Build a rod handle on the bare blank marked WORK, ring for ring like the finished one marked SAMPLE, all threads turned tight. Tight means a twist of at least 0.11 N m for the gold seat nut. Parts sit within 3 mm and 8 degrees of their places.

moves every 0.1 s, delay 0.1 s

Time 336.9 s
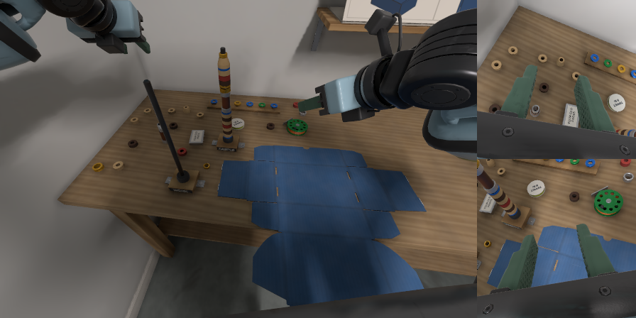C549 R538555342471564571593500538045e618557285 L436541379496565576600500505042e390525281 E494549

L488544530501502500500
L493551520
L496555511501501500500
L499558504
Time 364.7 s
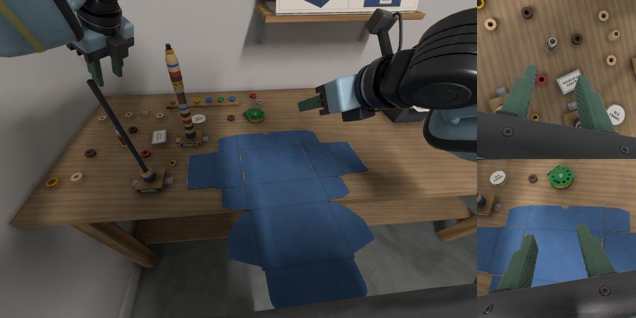C549 R538555342471564571593500538045e619557285 L419553362456588519541500591043e405521288 E494549

L472523489500497499500e473511488
L485515494e486505493
L496505498500499500500e496501498
hold
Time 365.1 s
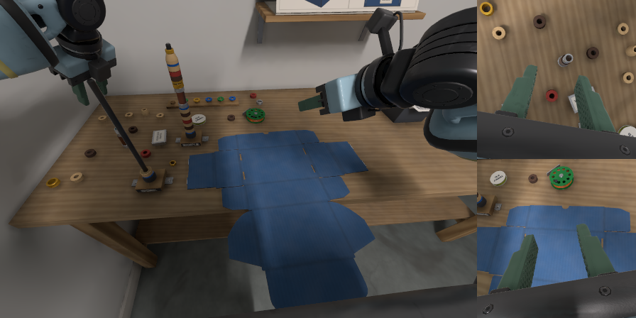C549 R538555342471564571593500538045e619557285 L409561358457589517538500593043e394525283 E494549

hold
hold
hold
B505500500
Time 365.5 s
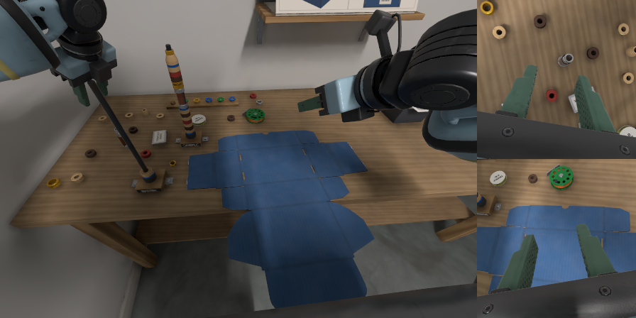C549 R538555342471564571593500538045e619557285 L409562358457588517537500593043e394525283 E494549

B517499500
B533499500
B544499499
B546499499
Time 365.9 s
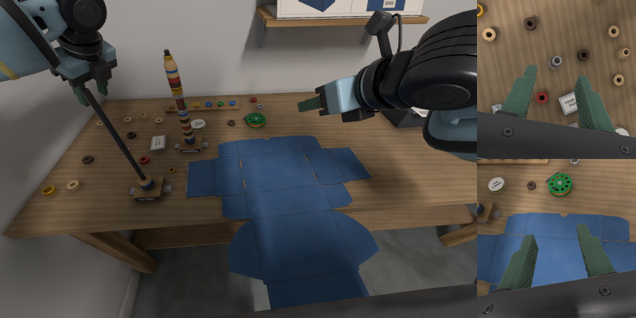C548 R538555342471564571593500538045e619558283 L409561358457588518537500593043e394525282 E494549

B539499499
B524499500
hold
hold
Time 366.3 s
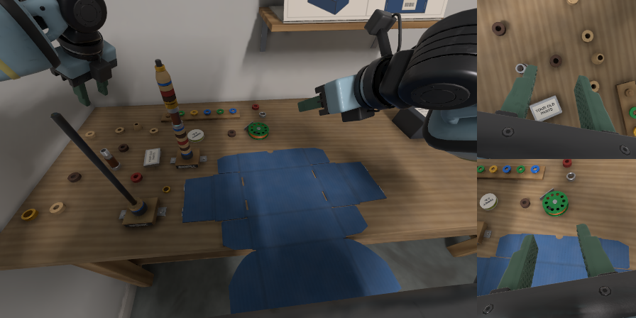C549 R538556342471565571593500538045e619557283 L409562358457589517537500593043e394525282 E494549

hold
hold
hold
hold
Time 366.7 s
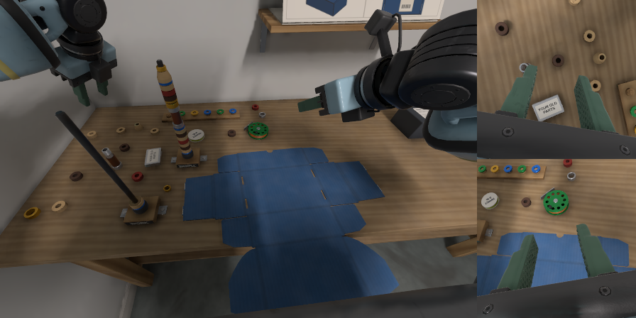C549 R538555342471564571593500538045e619557284 L409562358457588517537500593043e394525283 E494549

hold
L497511502499507497500
L495523505497515494500
L493528506496517493500
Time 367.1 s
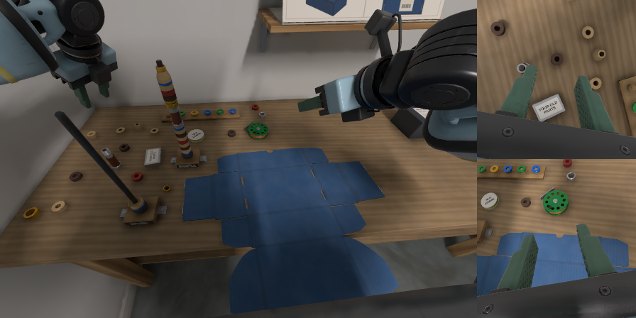C549 R538555342471564571593500538045e618557285 L408565359461590519544500590043e392526283 E494549

L494526506496517494500
L494526506496517494500
L494526506495518494500
L493526505495517494500
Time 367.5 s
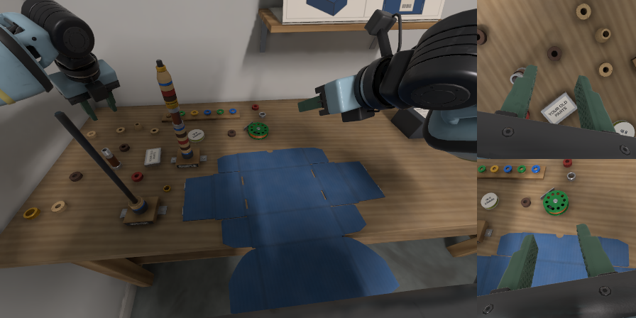C549 R538555342471564571593500538045e619557285 L405576361475594521565500576043e387533281 E494549

L494526505495517495500
L494526505494517495500
L495526506494517495500
L495527506494517496500
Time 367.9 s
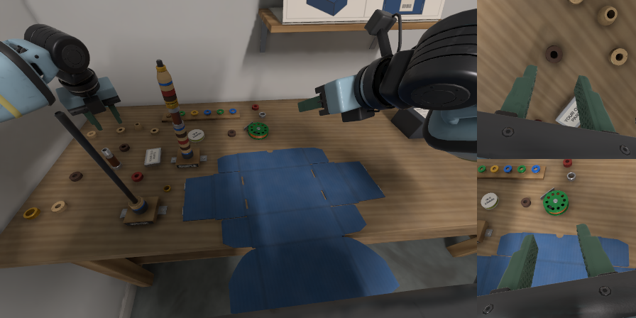C549 R538555342471564571593500538045e619557285 L403588364488598518583500556043e386539281 E494549

L495527505494518497500e509509507
L494526505494518497500
L494524505494516497500
L497515503496510498500
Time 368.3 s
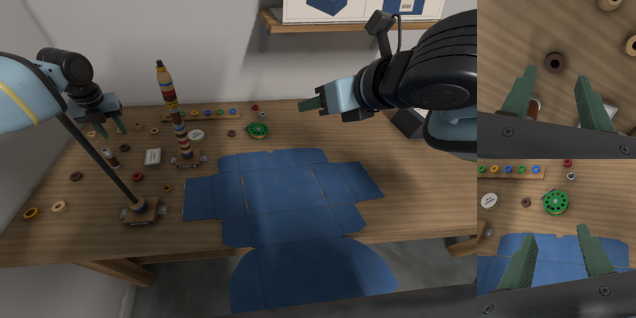C549 R538555342471564571593500538045e619557285 L400599366496599511595500532043e390544284 E494549

hold
hold
hold
hold
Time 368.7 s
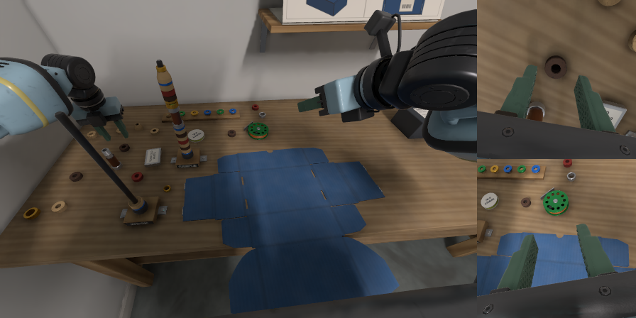C549 R538555342471564571593500538045e619557285 L400602367498600509596499527043e393546285 E494549

hold
L500513502
L500525503
L500529502
L499523501
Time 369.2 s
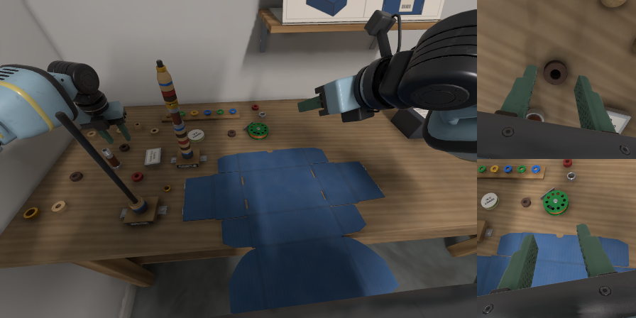C549 R538555342471564571593500538045e619558285 L400607367498600508596500527043e395549286 E494549

L500513500
hold
L501500500
L500500500500500501483
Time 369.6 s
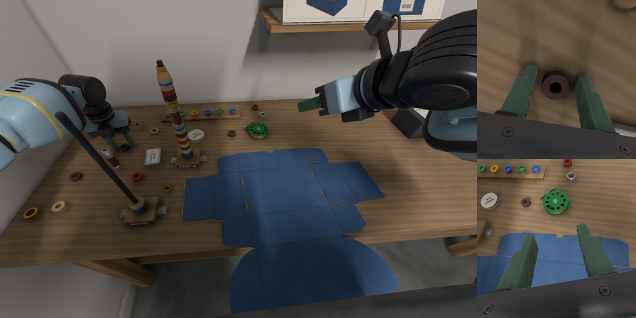C549 R538555342471564571593500538045e619557285 L400613368498600509596499527043e396552286 E494549

hold
L500500500
hold
hold
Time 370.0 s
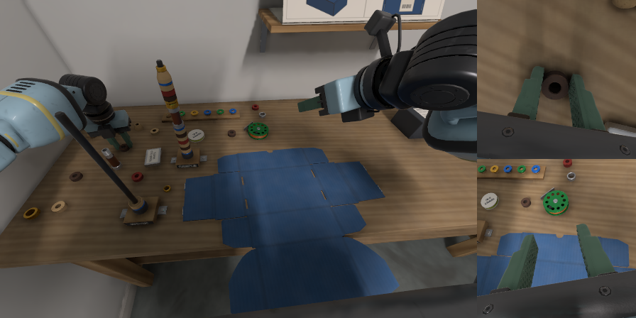C549 R538555342471564571593500538045e619557285 L400613368497600509596500527029e396552286 E494549

hold
hold
hold
L500500499
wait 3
L500490500
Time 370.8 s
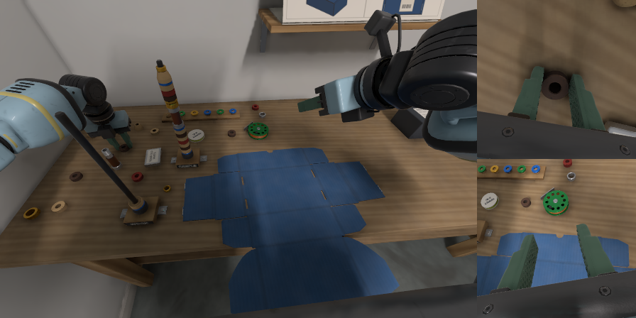C549 R538555342471564571593500538045e619557285 L400613367497600509596500527029e395552286 E494549

L501478500
L503466498
L505460495500501500500e492478498
L508458492499502500500
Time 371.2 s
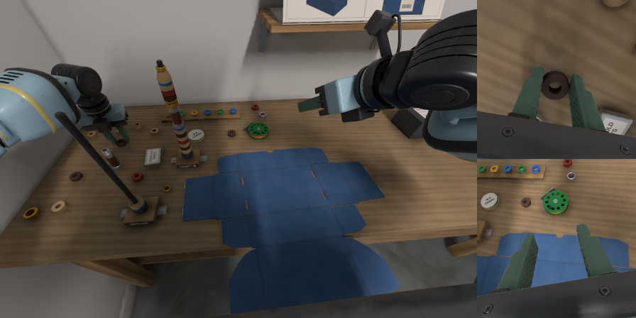C549 R538555342471564571593500538045e619557284 L401605367497600509596500527029e394548286 E494549

L511458491499502499500
L511458490500502499500
L512459490500502500500
L511463491499502500500
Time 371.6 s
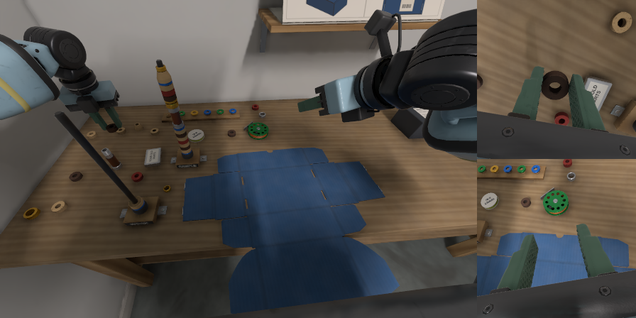C549 R538555342471564571593500538045e619557285 L405586363498600509597500524029e390539283 E494549

L509469492499502500500
L505481495
hold
hold
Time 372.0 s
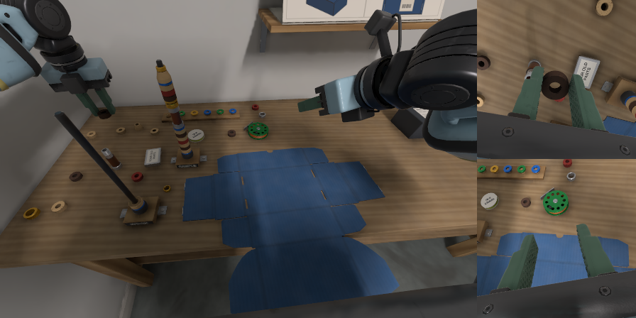C549 R538555342471564571593500538045e619557285 L408573360498600508598500522029e389533282 E494549

hold
B499500500
B491497504
L501500500 B478491511
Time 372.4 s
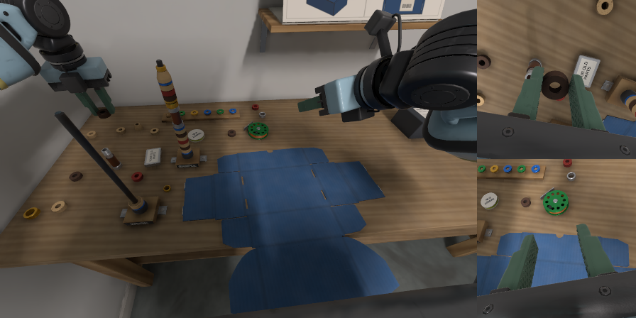C549 R538555342471564571593500538045e619557284 L408574360498600508598500522029e390533282 E494549

B464485517
B454481521
B451479523
B454481522
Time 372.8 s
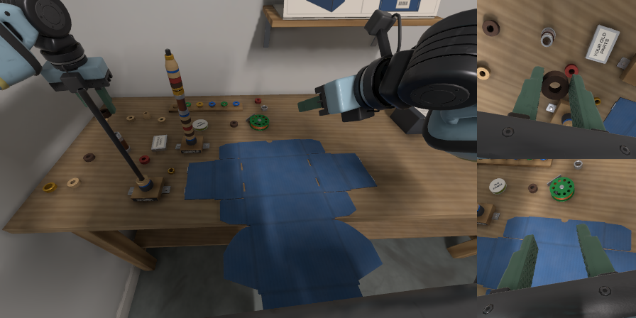C548 R538555342471564571593500538045e618557286 L409573360498600508598500522029e389533287 E494549

B462485518
B476490512
B491496505
hold
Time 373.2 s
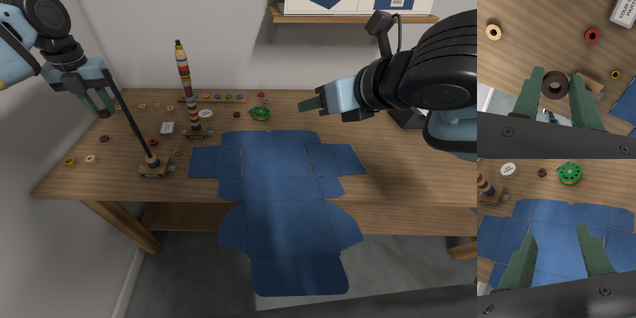C548 R537555342471564571593500538045e618558286 L408573360498600509598500522029e389534284 E494549

hold
hold
hold
hold
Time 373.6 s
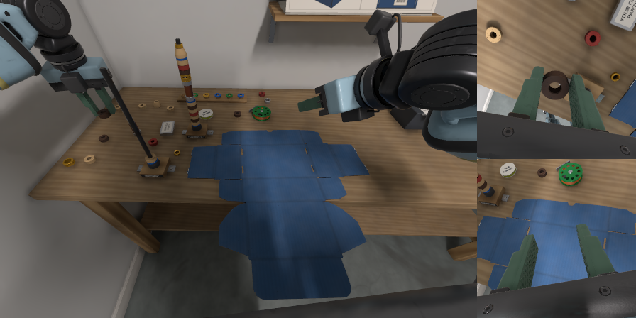C549 R538555342471564571593500538045e619557285 L409573360498600508598500522029e390533283 E494549

hold
L500498498
L503486487
L506473474
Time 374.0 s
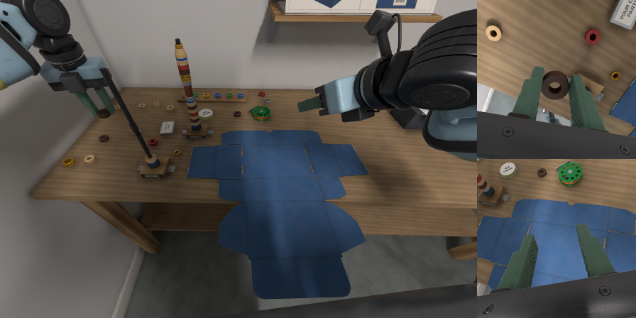C549 R538555342471564571593500538045e619557284 L409573359498600508598500522029e389533282 E494549

L508465466
L509462463
L509460462e485479481
L511460462e488472480
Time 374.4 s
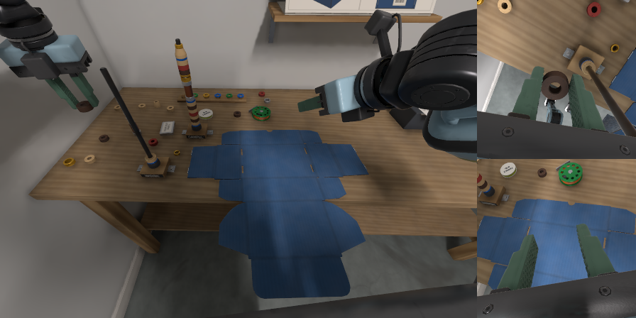C549 R538555342471564571593500538045e619557285 L412557344498600509598500522029e382529275 E494549

L515459466499502500500e495468483
L521460473499504500500e503471491
L531467491499507499500e516478506
L538475508499510499500e528482518
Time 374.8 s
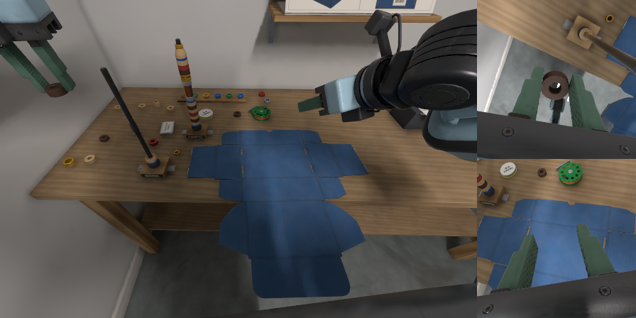C549 R538555342471564571593500538045e619558285 L420540331498600509598500517029e379517269 E494549

L536485516499510500500
L529490517500508500500
L516496510
L505499503501501500500
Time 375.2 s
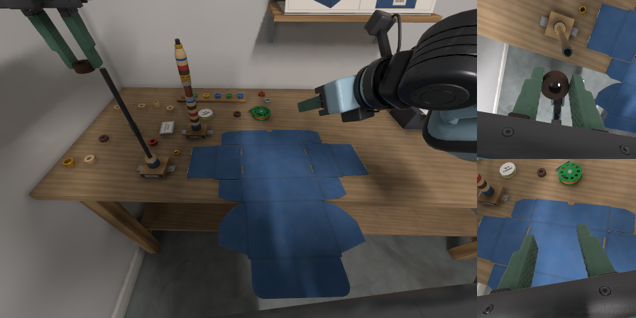C549 R538555342471564571593500538045e618557285 L434534337500600508600500504029e391511276 E494549

hold
L499500500
hold
hold
L500500501
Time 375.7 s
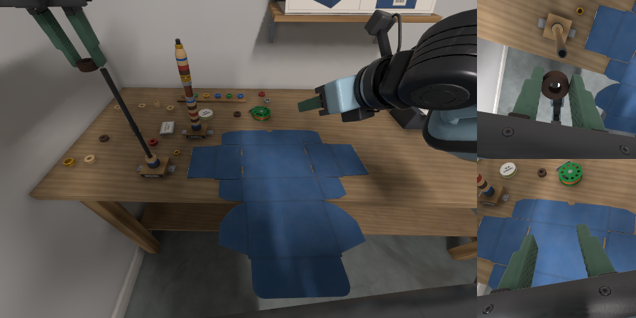C549 R538555342471564571593500538045e619557285 L434534338500600509600500504029e392510277 E494549

hold
hold
hold
L500501508
L500502515
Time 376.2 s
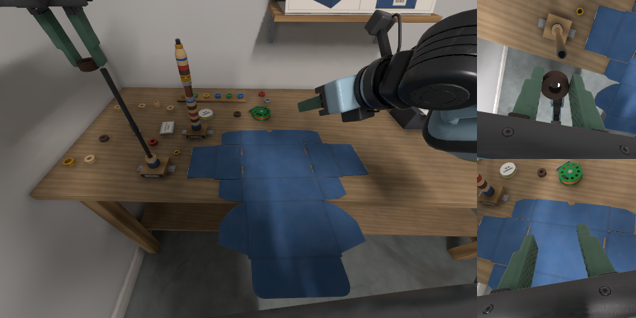C549 R538555342471564571593500538045e619557285 L434534338500600509600500504029e392510277 E494549

L500503518
L500503516
L499507510
L500511503
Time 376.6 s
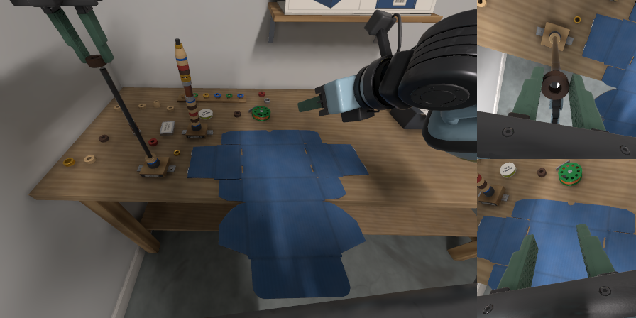C549 R538555342471564571593500538045e619557284 L434535345500600508600500504029e397511280 E494549

L500513500503500500500
L500512500506500500500
L500509500512500500500e481504490
L500506501516500501500e476502483
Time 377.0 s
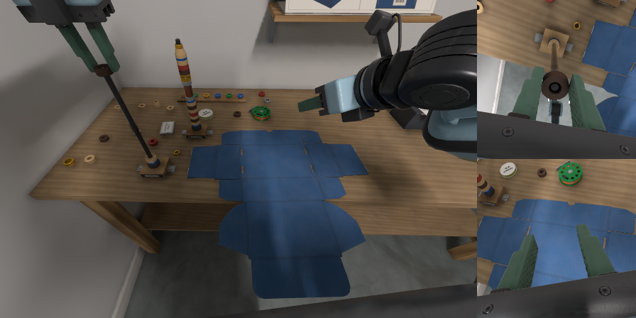C549 R538555342471564571593500538045e619557285 L434540346499599513600500504029e394514280 E494549

L500504500518500501500e476505483
L500504500518500500500e477508484
L500505500518501500500
L500504500518501501500
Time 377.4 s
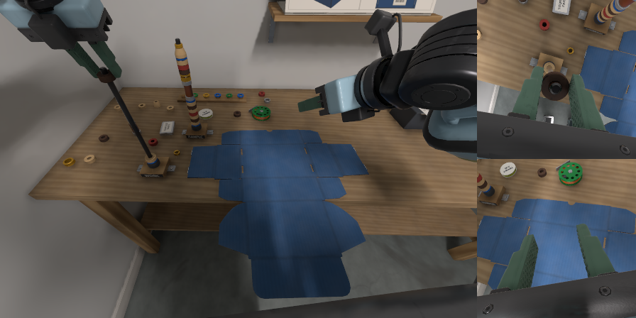C549 R538555342471564571593500538045e619557285 L434542346498592539600500505029e384516273 E494549

L500505500518500501500
L500505500518500501500
L500505500518500501500
L500506500517500500500
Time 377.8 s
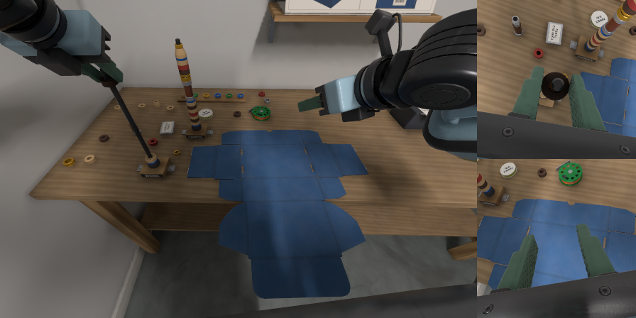C549 R538555342471564571593500538045e619557285 L434543346497577563600500504029e376520267 E494549

L500508500515500500500
L500511500512500500500
L500525500503500500500e495510497
L500539500495500500500e499510502
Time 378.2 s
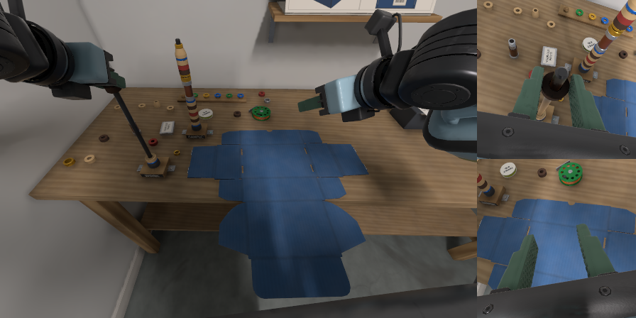C549 R538555342471564571593500538045e619557285 L434547346497561579600499504029e371526263 E494549

L501548501
L500552500
L500554500
L501554500
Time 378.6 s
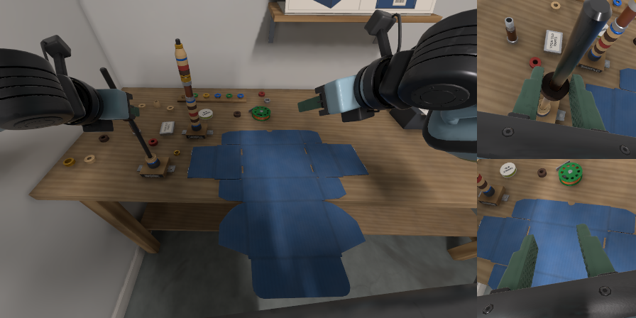C549 R538555342471564571593500538045e619557285 L434567346496564577600500505029e370533264 E494549

L501554500
L500552499e501521502
L500542499
L501530500500500500514
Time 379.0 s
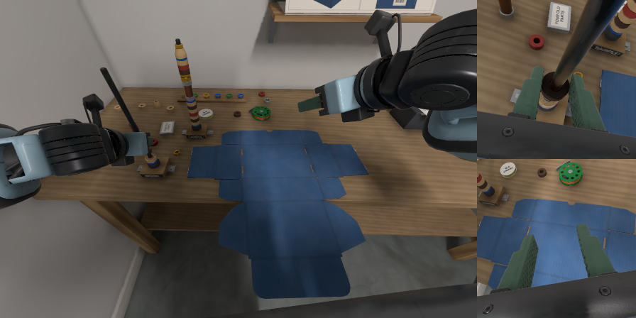C549 R538555342471564571593500538045e619557285 L434590346497564576600500504029e370544265 E494549

L500516500
hold
hold
hold
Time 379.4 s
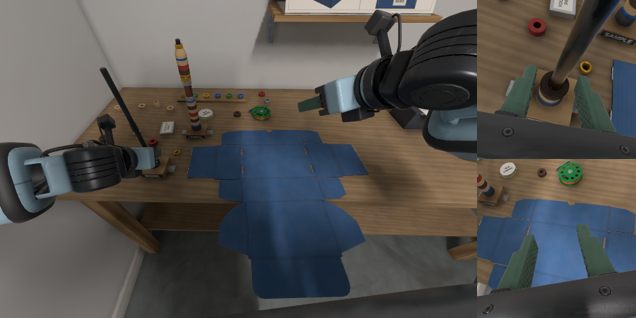C549 R538555342471564571593500538045e619557285 L434598346497564577600500504043e371548265 E494549

hold
L501497486
L502492472
L501479468
L501466474
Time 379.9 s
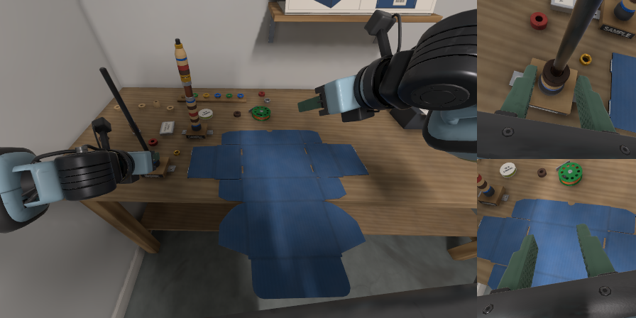C549 R538555342471564571593500538045e619557284 L434597341497564576600500504043e369547263 E494549

L501456485
L500450495e497473495
L500446500
L500446501
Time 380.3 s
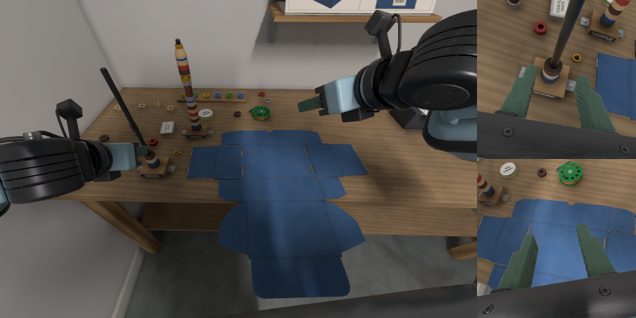C549 R538555342471564571593500538045e619558285 L434579332497564577600500504043e366539259 E494549

L500447501
L500447501
L499447501
L497448503e506476499
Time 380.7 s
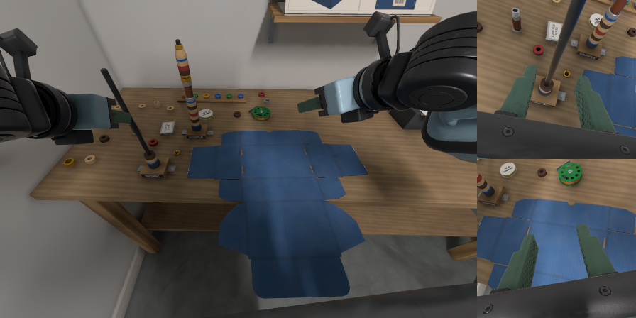C549 R538556342471564571593500538045e619558284 L434556333497564577600500504043e367529258 E494549

L490451510500499500500e506477498
L481458517500497500500
L471475525500496500500
L465493531500496500500
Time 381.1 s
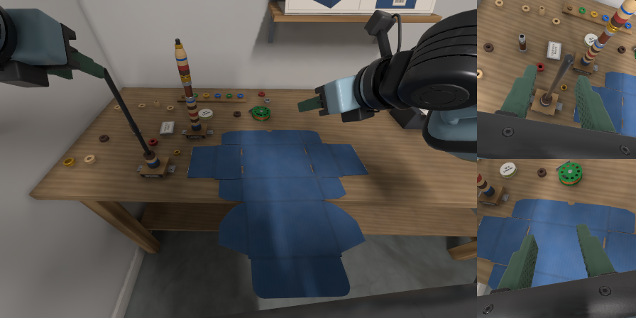C549 R538555342471564571593500538045e619557285 L430534336496565576600500506043e368520257 E494549

L462506534500496500500
L461513534501496500500
L462517533501496501500
L462517533501495501500
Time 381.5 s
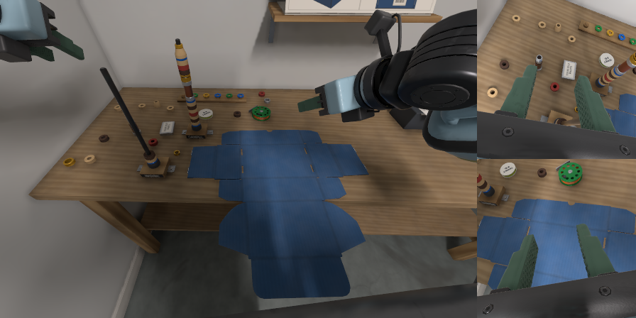C549 R538555342471564571593500538045e619557285 L414535351491565576599499512043e368524257 E494549

L463518533500495500500e501507504
L464520532500496500500
L466525530501496500500
L470532527501497500500
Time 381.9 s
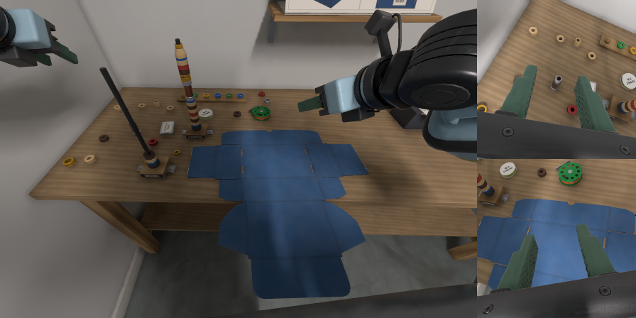C549 R538555342471564571593500538045e619557285 L398542365486565575598500518043e368527260 E494549

L475539522500497501500
L481545517
L489550510501499500500
L494552505e498518500
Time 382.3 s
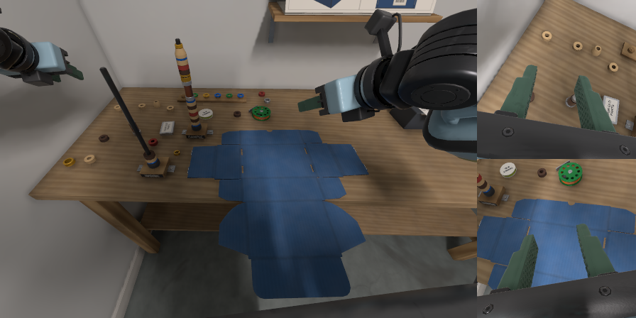C549 R538555342471564571593500538045e619557285 L387558375483565574597501522043e369534263 E494549

L497553502e499516500
L499552500
L500549499
L501542499
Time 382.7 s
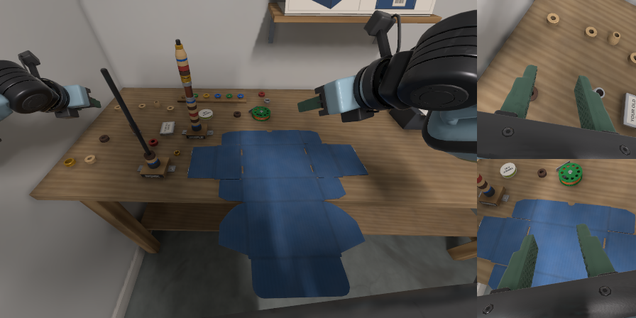C549 R538556342471564571593500538045e619558285 L385581377483564575597500523043e369542263 E494549

L501524500
hold
hold
hold
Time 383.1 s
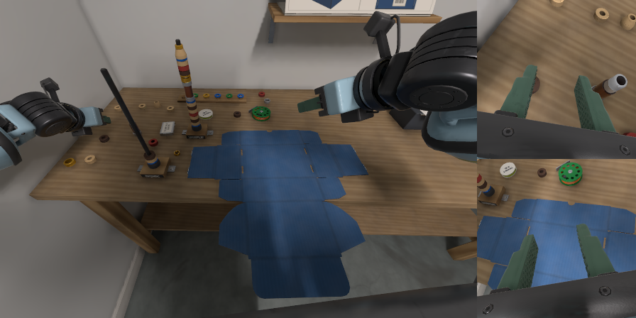C549 R538556342471564571593500538045e619558284 L385593376482564575597500523043e369547264 E494549

B501500500
B509499500
B523497500
B538494501
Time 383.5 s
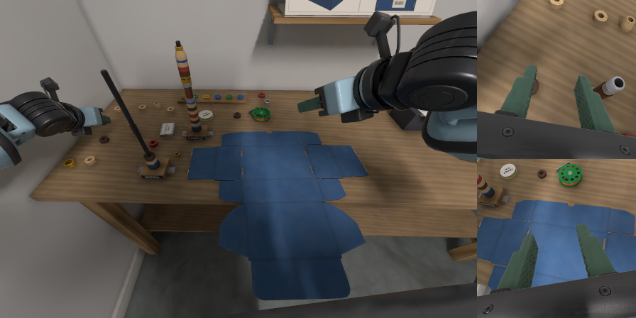C548 R538555342471564571593500538045e619558285 L385592377483564575597500523043e369548264 E494549

B549493501
B554492501
B553492501
B547493501
